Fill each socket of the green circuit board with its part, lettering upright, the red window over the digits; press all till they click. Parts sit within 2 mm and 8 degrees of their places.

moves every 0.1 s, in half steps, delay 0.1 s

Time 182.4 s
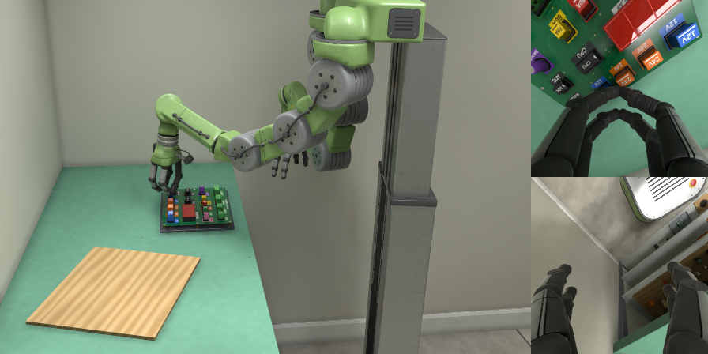C522 R525692756500600500446500416126t518426647i518574647m482574647r482426647e552655688 L429684690485599509447500415000t519505645i518494646m482495646r482506646e498635635

L503502539511500517500t500487494
L501508520
L498514504503500503500
L499520498
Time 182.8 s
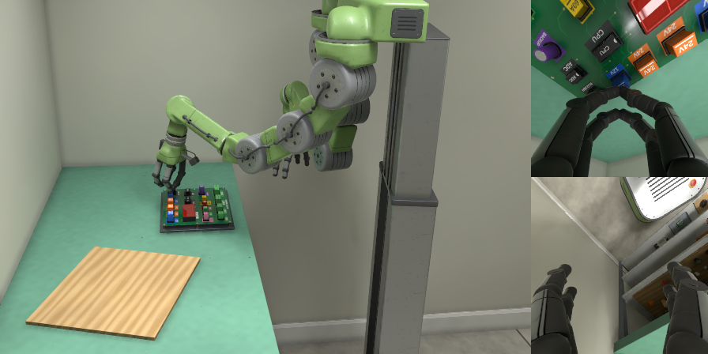C522 R526692756500600500446500416126t518426647i518574647m482574647r482426647e552655688 L429685695478597513447500415000t519505646i518494646m482495646r482506646e500637636

L502528496t500493497i500510496m500510496r500490496
L503540495t500490495i500516492m500515492r500485492
L503548495t500487494i500519490m500519490r500481490
L503550495
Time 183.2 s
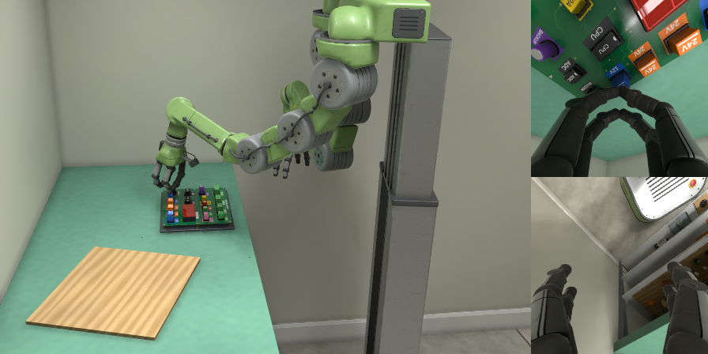C522 R527691755499600500446500416126t518426647i518574647m482574647r482426647e552655688 L429686695477596514447500415000t519504645i518494645m482495646r482506646e500636636

L502544493
L502514496
L507486497i500520491
L537478491
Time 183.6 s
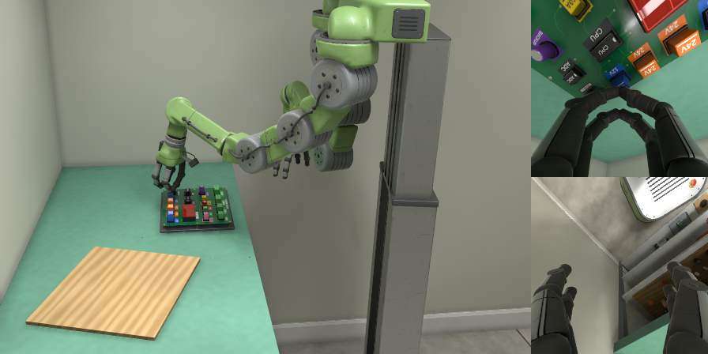C522 R526692755500600500446500416126t518426647i518574647m482574647r482426647e552655688 L429686695479597513447500415000t519504645i518494645m482495646r482506646e499636636

L566482486
L574504484
L558518487
L531528493
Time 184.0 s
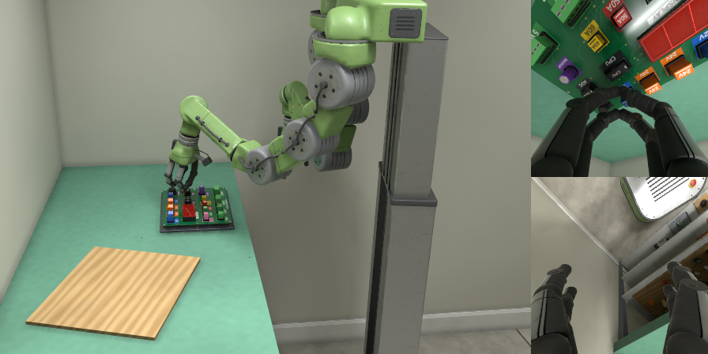C522 R526691755500600500446500416126t518426647i518574647m482574647r482426647e552655688 L442685693478596514447500415000t519505646i518494646m482495646r482506646e509644632

L507530497
L499530498
L500532497t500494497i500511496m500510496r500490496
L503540495t499490495i500516492m500516492r500484492
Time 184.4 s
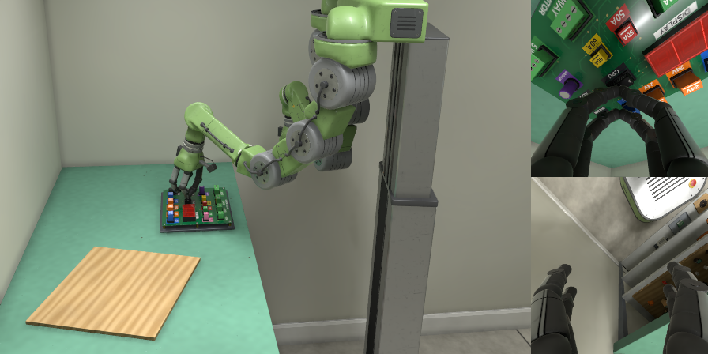C522 R526691755500600500446500416126t518426647i518574647m482574647r482426647e552655688 L442689693477596514447500415000t519504645i518494646m482495646r482506646e509645631

L504550492t499487494i500519490m500519490r500481490
L504550492
L503544495
L503514495i500520491
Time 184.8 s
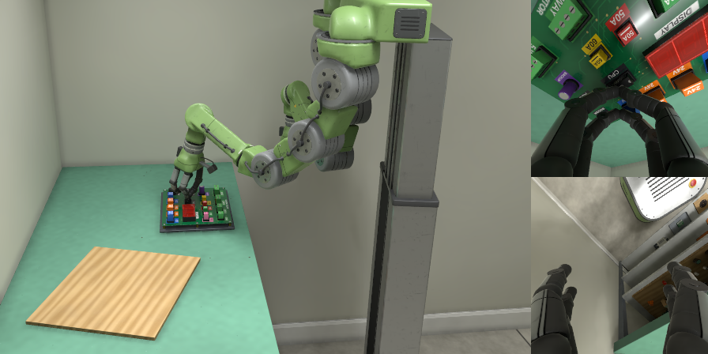C522 R527691755499600500446500416126t518426647i518574647m482574647r482426647e552655688 L442689693477596514447500415000t519504645i518494645m482495646r482506646e509645632

L502482499
L485462520504500505500
L467450542510500512500
L454470560511500517500
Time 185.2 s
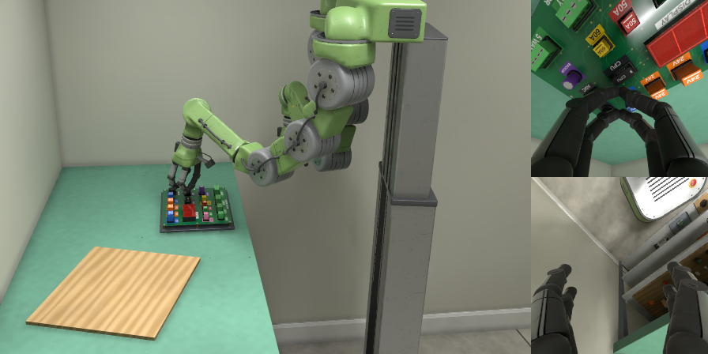C522 R526692756500600500446500416126t518426647i518574647m482574647r482426647e552655688 L439684698475596516447500415000t518504646i518494646m482495646r482506646e507642634

L445492569512500518500
L455514559510500515500
L472528535508500509500
L488528514
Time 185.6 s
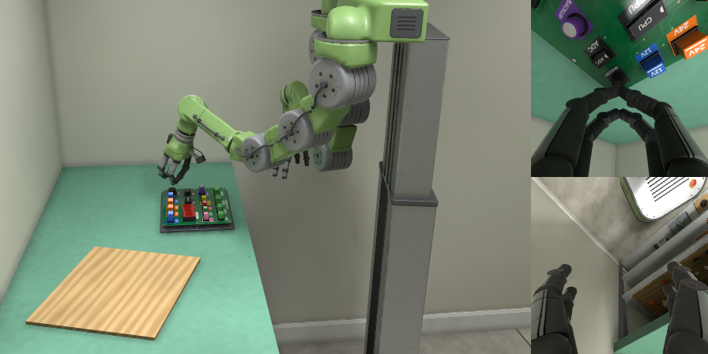C522 R526692756500600500446500416126t518426647i518574647m482574647r482426647e552655688 L429685710466592521447500415000t518504646i518494646m482495646r482506646e503637640

L497518500t500494497i500511495m500510495r500490495
L502518496t500498499i500504499m500503499r500496499
L501528494t500494497i500510496m500509496r500490496
L502536493t500489494i500517491m500517491r500483491
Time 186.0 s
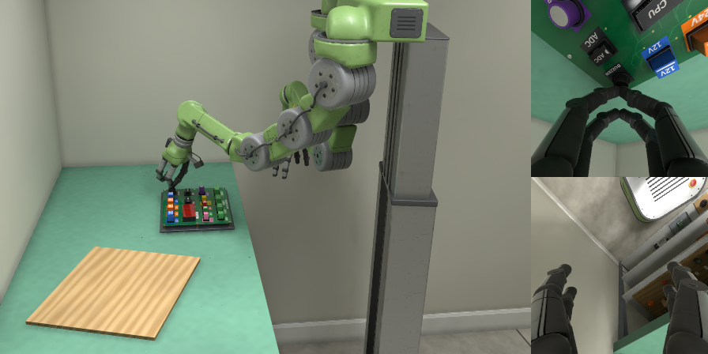C522 R526691755500600500446500416126t518426647i518574647m482574647r482426647e552655688 L429687710465591522447500415000t518505646i518494646m482494646r482506646e503637640

L502544493t500487493i500519490m500519489r500481489
L502546493t500487494m500520490r500481490
L502538493
L502512493
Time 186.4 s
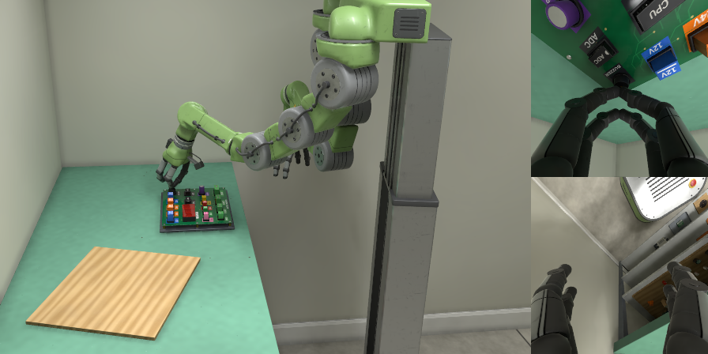C522 R527691755499600500446500416126t518426647i518574647m482574647r482426647e552655688 L429688710465591523447501415000t518505645i518494645m482495646r482505646e503636641

L506486495497500497500
L530482496492500491500t501487494
L556484499489500483500t501489495i500517493m500516492r500484492
L563502496488500482500t500488494i500519491m500518490r500482490
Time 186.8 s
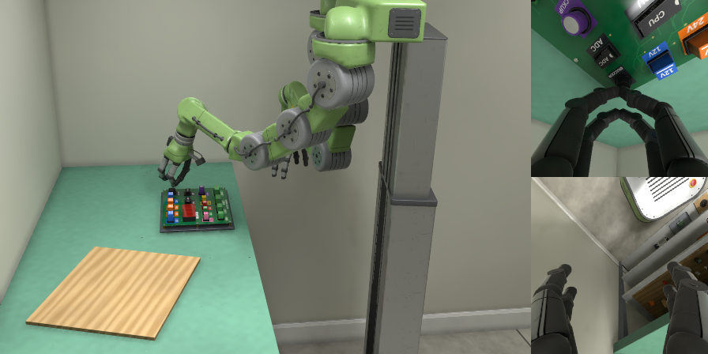C522 R525692756500600500446500416126t518426647i518574647m482574647r482426647e552655688 L432686710470593519447500415000t518504646i518494646m482495646r482506646e503636641

L550510496492500486500t500487494i500520490m500519490r500481490
L526516497494500492500
L507516499497500497500
L499520498
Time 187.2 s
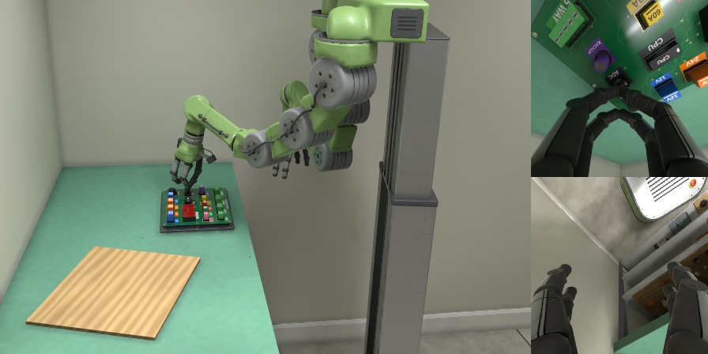C522 R526691755500600500446500416126t518426647i518574647m482574647r482426647e552655688 L441688710478597514447500415000t518504646i518494646m482495646r482505646e505636643

L501530494
L502540493
L502548493
L503548495
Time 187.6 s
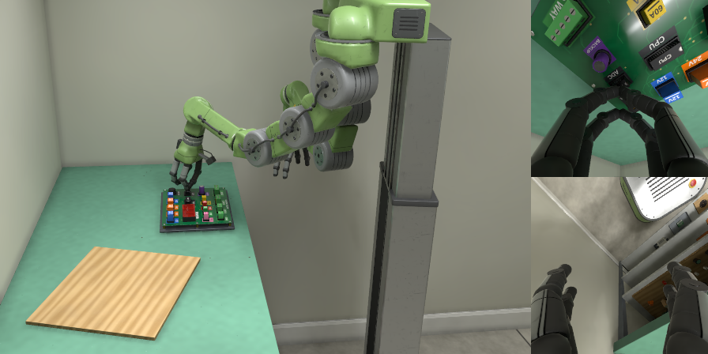C522 R527691755499600500446500416126t518426647i518574647m482574647r482426647e552655688 L440689710477596514447500415000t519504646i518494646m482495646r482505646e504635643

L503544495
L503514495
L507484497497500497500
L530468499495500491500
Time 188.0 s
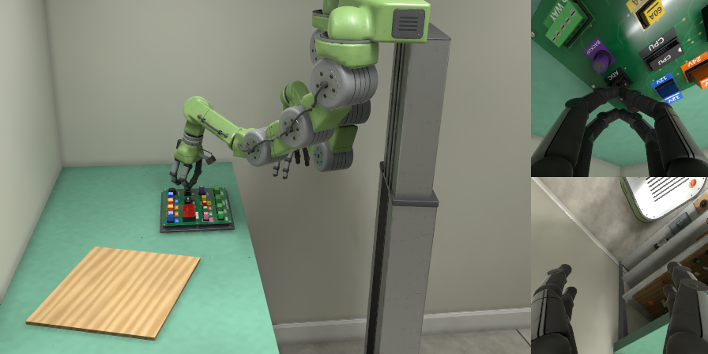C522 R526692756500600500446500416126t518426647i518574647m482574647r482426647e552655688 L441689710479597513447500415000t518504646i518494646m482495646r482505646e504635644

L551462500490500485500t500489495i500517492m500516492r500484492
L557482498489500483500t500488494i500519491m500518491r500482491
L544498498492500486500t500487493i500520490m500519490r500481490
L524506498495500491500
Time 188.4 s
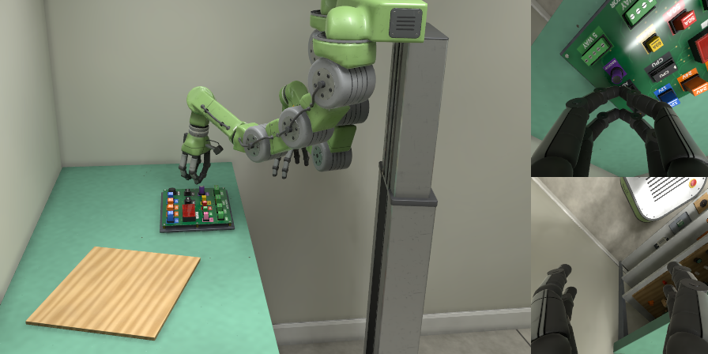C522 R526691756500600500446500416126t518426647i518574647m482574647r482426647e552655688 L450684710488599507447500415000t518504646i518494646m482495646r482506646e505633646

hold
hold
Lt500490495i500516492m500515492r500485492
Lt500498499i500505498m500504498r500495498
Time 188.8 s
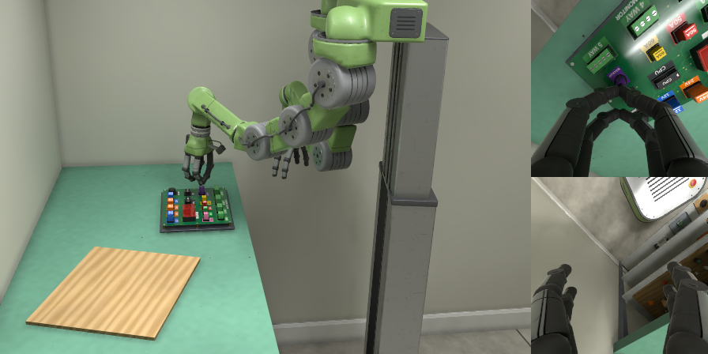C522 R526692756500600500446500416126t518426647i518574647m482574647r482426647e552655688 L451685710491599506447500415000t518504646i518494646m482495646r482506646e505632647

Lt500499498i500504498m500503498r500497498
L505498496t500499498i500503498
hold
hold
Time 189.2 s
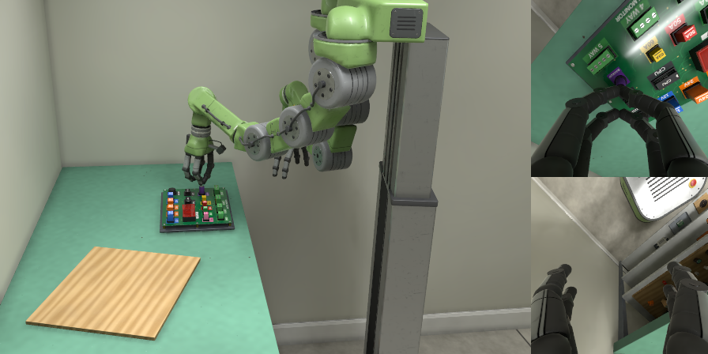C522 R526691756500600500446500416126t518426647i518574647m482574647r482426647e552655688 L452685710491599506447500415000t518507646i518494646m482494646r482507646e505632646

Lt500497499
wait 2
L500502497m500503499r500497499
L500510497
L499520496m500503498
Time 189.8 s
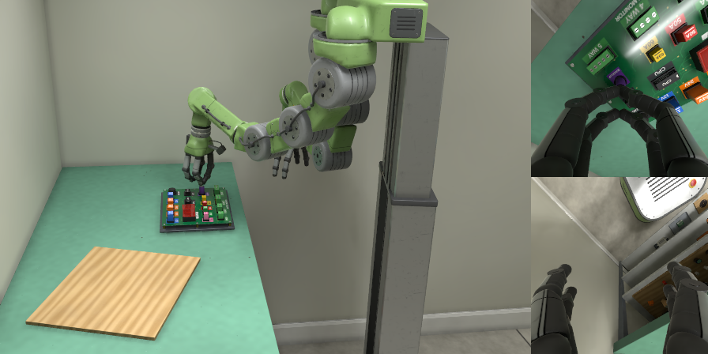C522 R526692756500600500446500416126t518426647i518574647m482574647r482426647e552655688 L451686710491599506447500415000t518506646i518493646m482494646r482507646e505632646

L499530496
L502540493t500493497i500510496m500510495r500489495
L505550493t500488495i500517492m500518491r500482491
L503550495t500487495i500519492m500519491r500481491
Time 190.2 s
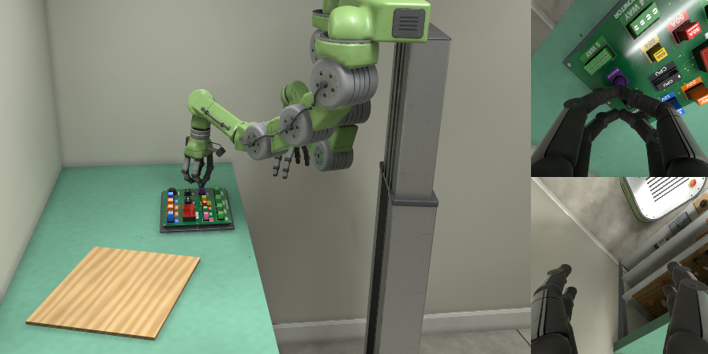C522 R527691755499600500446500416126t518426647i518574647m482574647r482426647e552655688 L451687710491599506447500415000t519505644i518494644m482495645r482506645e504631647

L503544495r500482491
L505512496
L510482500i500519492
L534476504r500481490
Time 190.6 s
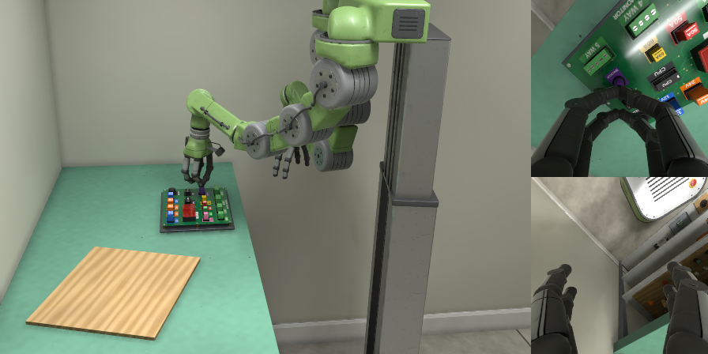C522 R526692756500600500446500416126t518426647i518574647m482574647r482426647e552655688 L451686710492600505447500415000t519505646i518494646m482495646r482505646e504631647

L558480505t500487494i500519490m500519490
L564502500
L550512501
L525518503
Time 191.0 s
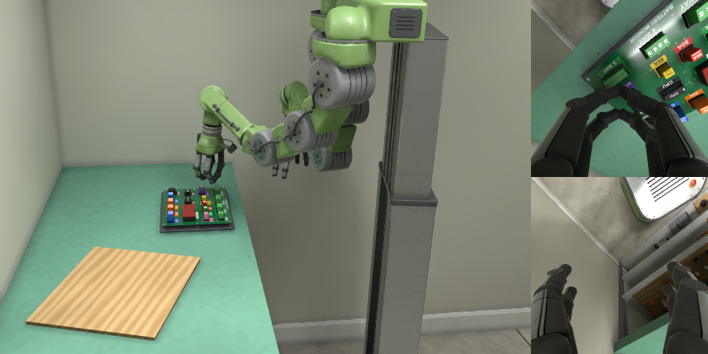C522 R526691755500600500446500416126t518426647i518574647m482574647r482426647e552655688 L462685711491599506447500415000t519505646i518494646m482495646r482505646e511636645

L507518502
L499524498
L498530494t500490495i500515493m500515493r500485493
L502542490t499488494i500519491m500519491r500481491
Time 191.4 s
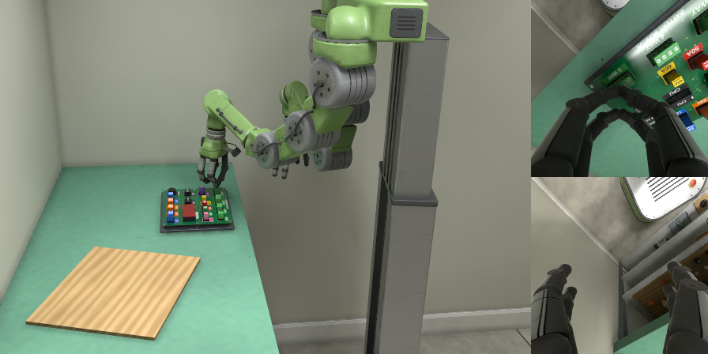C522 R526691755500600500446500416126t518426647i518574647m482574647r482426647e552655688 L462688712491599506447501415000t519504645i518494645m482495646r482506646e511637645

L504552489t499488494m500519490r500481490
L502552490
L502546490
L504514492
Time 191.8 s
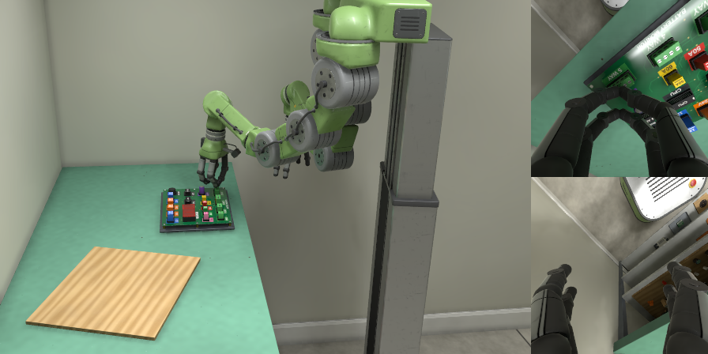C522 R527691755499600500446500416126t518426647i518574647m482574647r482426647e552655688 L462688712491599507447501415000t519504645i518494645m482495646r482506646e511636646

L505476493t499488496i500518492m500518491r500482491
L507444489500496503500t500506504i500500502m500500501r500500501
L512418483503490507500t500537507i500462507m500461507r500538507
L535422451506474511500t500560502i500435501m500435501r500565501
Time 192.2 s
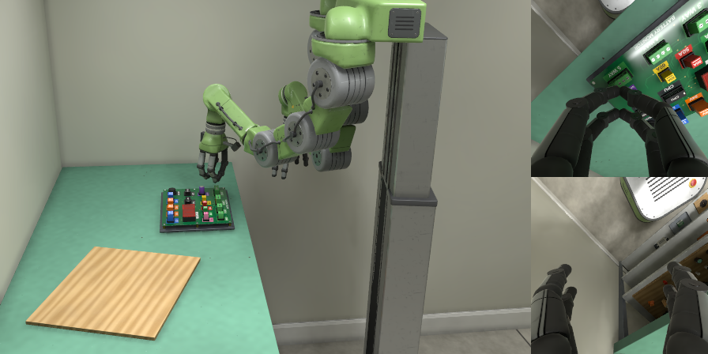C522 R525692756500600499446500416126t518426647i518574647m482574647r482426647e552655688 L463681711491599505448500414000t518509648i518493647m482493647r482508647e511636645

L555432425508458517500t500556497i500439497m500439497r500561497
L567458411508448519500t500534493r500536493
L565482412505446519500t500514496
L555496428503454516500
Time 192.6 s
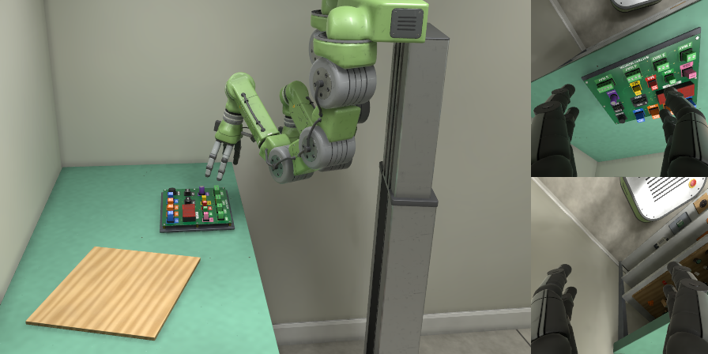C522 R526691755500600500446500416126t518426647i518574647m482574647r482426647e552655688 L475669694475597506480501402126t518573647i518427647m482428647r482572647e524646632

L538498449500466513500
L522500472498480507500
L508500488
hold
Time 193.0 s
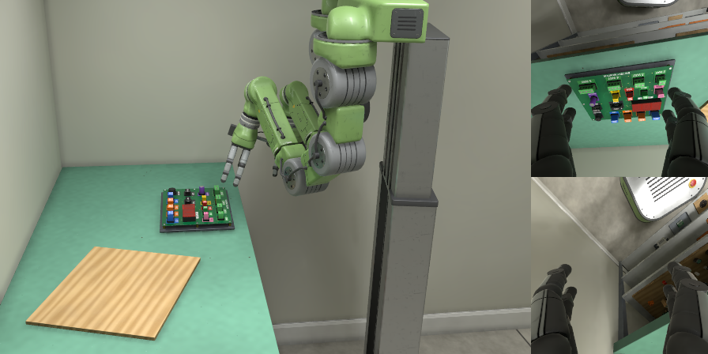C522 R526692756500600500446500416126t518426647i518574647m482574647r482426647e552655688 L480669687469595501496500400126t518574647i518426647m482426647r482574647e530648627

hold
hold
hold
L502502499
hold
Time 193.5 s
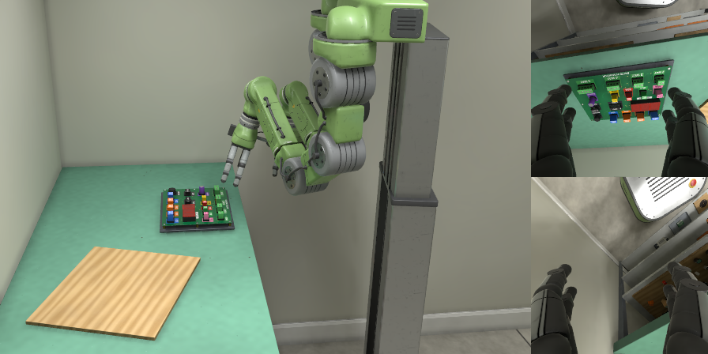C522 R526692756500600500446500416126t518426647i518574647m482574647r482426647e552655688 L480669687469595501496500400126t518574647i518426647m482426647r482574647e530648627

hold
hold
L473500504499516493500t500497500i500503500m500502500r500497500
L440502512499534486500t500491500i500508500m500508500r500492500
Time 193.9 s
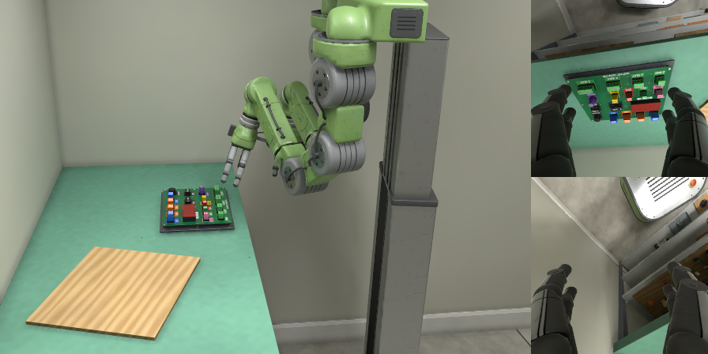C522 R526692756500600500446500416126t518426647i518574647m482574647r482426647e552655688 L480670688470595501495500400126t518574647i518426647m482426647r482574647e529648627

L410506519497552480500t500488500i500512500m500512500r500488500
L395518523492560478500t500490500i500511500m500511500r500489500
L405542519493554482500t500493500i500511500m500510500r500489500
L433566513496540485500t500494500i500511500m500511500r500489500
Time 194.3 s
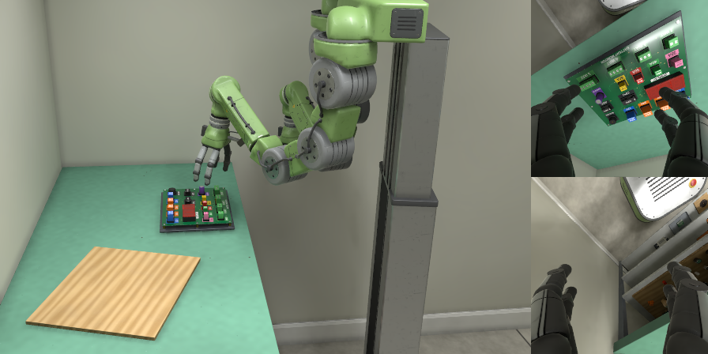C522 R526692756500600500446500416126t518426647i518574647m482574647r482426647e552655688 L459674692487599505456499410102t518560647i518441647m482441647r482559647e513641634

L467568506499522493500t500495500i500511500m500511500r500489500
L488552502502510499500t500501500i500504500m500504500r500496500
L500528497t500500499i500504500m500504500r500496500
L503510497t500498500i500504500m500504500r500496500
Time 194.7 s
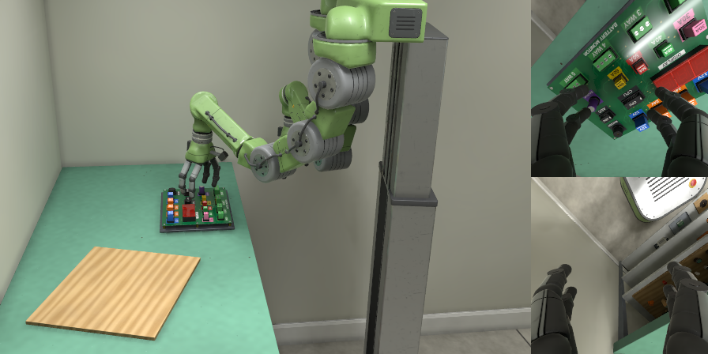C522 R526692756500600500446500416126t518426647i518574647m482574647r482426647e552655688 L454685693492600505447500415091t518557647i518450647m482450647r482550647e510642635

Lt500494500e503488500
Lt500493500i500504500m500504500r500496500
Lt500494500i500504500m500504500r500496500e500486500
Lt500495500i500504500m500504500r500496500e500488500
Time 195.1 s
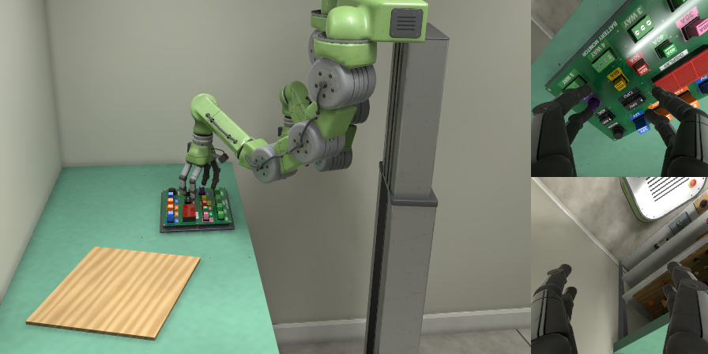C522 R526692756500600500446500416126t518426647i518574647m482574647r482426647e552655688 L454686694491599506447500415080t518551647i518454647m482454647r482545647e510642634

Lt500496500i500505500m500504500r500495500
Lt500496500i500504500m500504500r500495500
Lt500496500i500505500m500505500r500495500
Lt500496500i500505500m500505500r500495500
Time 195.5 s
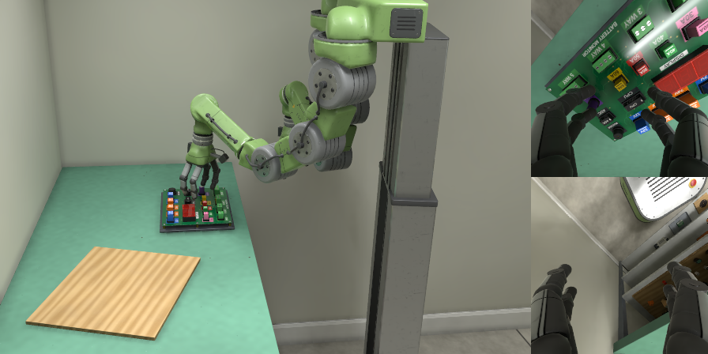C522 R526692756500600500446500416126t518426647i518574647m482574647r482426647e552655688 L455686693491599506447500415069t518545647i518459647m482459647r482540647e510642634

Lt500495500i500505500m500505500r500495500
Lt500495500i500505500m500505500r500495500
Lt500495500i500505500m500505500r500495500
Lt500495500i500505500m500506500r500495500
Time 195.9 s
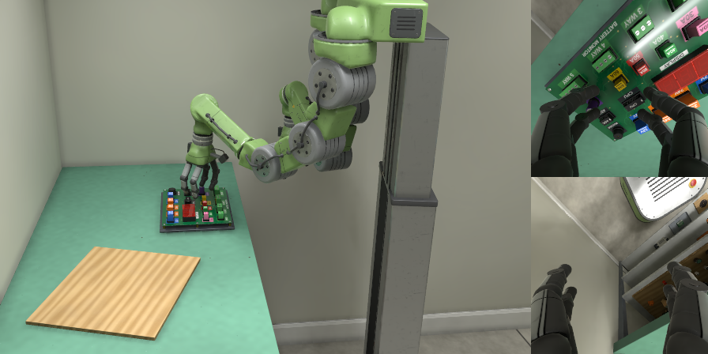C522 R526692756500600500446500416126t518426647i518574647m482574647r482426647e552655688 L454686694491599506447500415058t518539647i518465647m482465647r482534647e510642634

Lt500495500i500506500m500506500r500494500
Lt500495500i500506500m500506500r500494500
Lt500495500i500506500m500506500r500494500
Lt500495500i500506500m500506500r500494500
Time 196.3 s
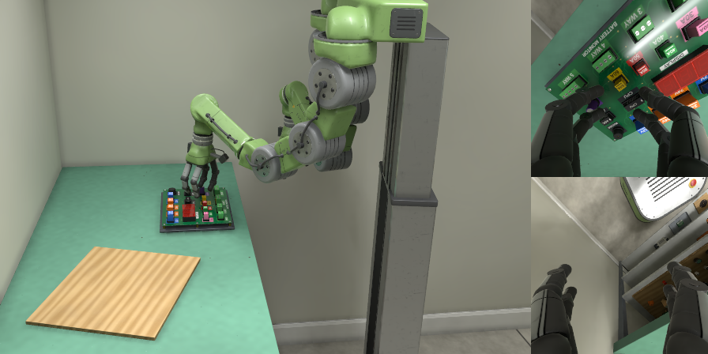C522 R526692756500600500446500416126t518426647i518574647m482574647r482426647e552655688 L454686694491599506447500415043t518532647i518473647m482472647r482527647e510642634

Lt500495500i500506500m500506500r500494500
Lt500495500i500506500m500506500r500494500
Lt500495500i500506500m500506500r500494500
Lt500495500i500506500m500506500r500494500
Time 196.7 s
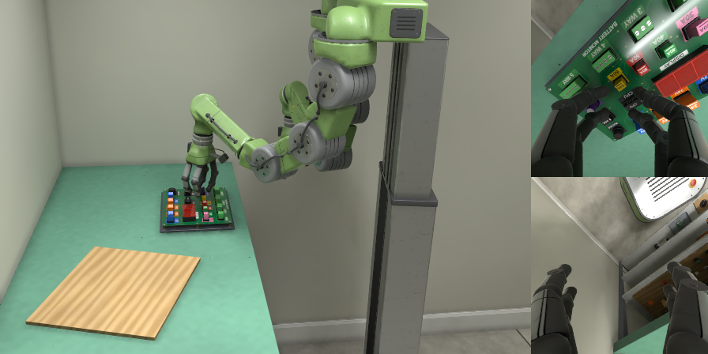C522 R526692756500600500446500416126t518426647i518574647m482574647r482426647e552655688 L454686694491599506447500415030t518526647i518480647m482479647r482520647e510642634

Lt500495500i500506500m500506500r500494500
Lt500495500i500506500m500506500r500494500
Lt500495500i500506500m500506500r500494500
Lt500495500i500506500m500506500r500494500
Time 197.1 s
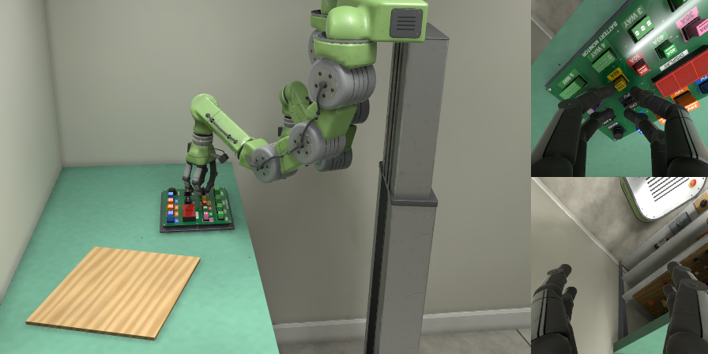C522 R526692756500600500446500416126t518426647i518574647m482574647r482426647e552655688 L454686694491599506447500415016t518519647i518487647m482486647r482513647e510642634

Lt500495500i500506500m500506500r500494500
Lt500495500i500506499m500507499r500494499
Lt500495500i500506499m500506499r500495499
Lt500495500
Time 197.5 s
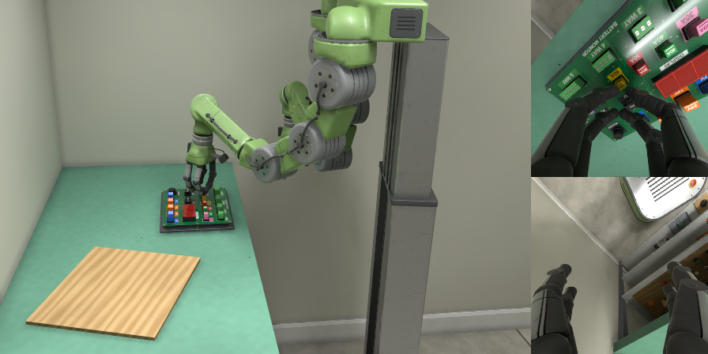C522 R526692756500600500446500416126t518426647i518574647m482574647r482426647e552655688 L454686693491599506447500415005t518514647i518493647m482493647r482507647e510642634

Lt500495500
Lt500495500
Lt500494499
Lt500497499i500504499m500506498r500495498
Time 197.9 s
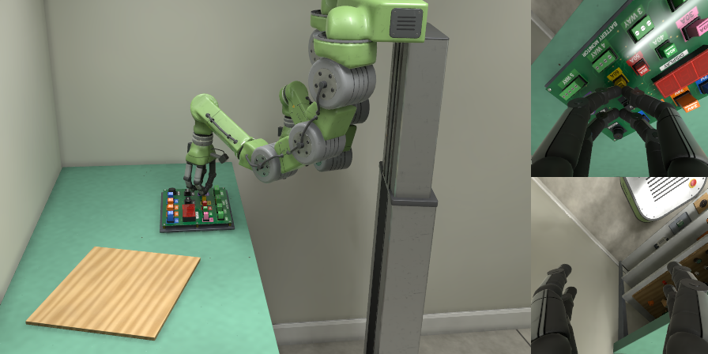C522 R526692756500600500446500416126t518426647i518574647m482574647r482426647e552655688 L454686693491599506447500415000t518508647i518495647m482494647r482507647e510642634

Lt500496498i500507497m500508497r500492497
Li500507497
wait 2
L502496499
Lr500493497
Lt500497498m500506497r500494497
hold
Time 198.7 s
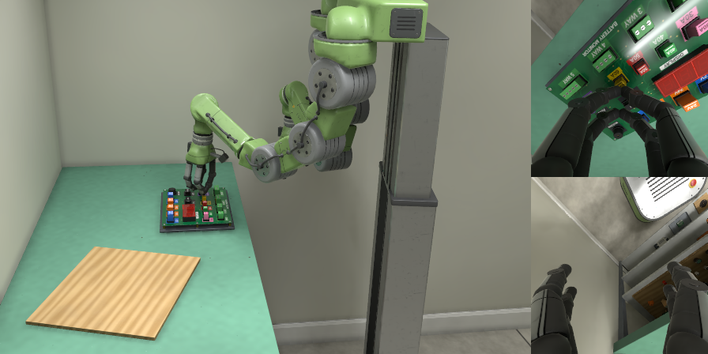C522 R526692756500600500446500416126t518426647i518574647m482574647r482426647e552655688 L454686694491599506447500415000t518508646i518496646m482494647r482506647e510642634

Li500505498
hold
L503502497
L504508499
L504518499r500495498
L503528497m500505498
L502534496i500504498
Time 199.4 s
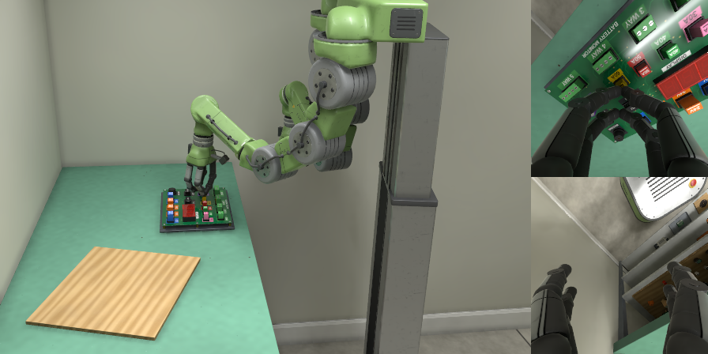C522 R526691756500600500446500416126t518426647i518574647m482574647r482426647e552655688 L455687694491599506447501415000t518508646i518496646m482494647r482506647e511642634

L502548493t500492497i500511495m500512494r500488494
L502554493t500487494i500518491m500519489r500481489
Lt500486495i500519491m500521489r500479489
L505534496
